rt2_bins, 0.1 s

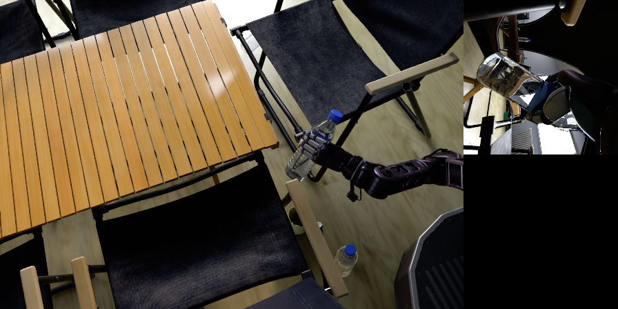R 372 -493 477, 8 -91 -41, 82 -18 54, 46, tips 14 10 104, 18 70 105, 3 68 105, -10 69 102, -24 88 86. Camera 673 21 1520, -8 -48 -88, -94 32 -9

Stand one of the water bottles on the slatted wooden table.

0 140 123 141 123 138 136 154 128 128 128 128 128 128 128 128 128 128 128 128 128 127 128
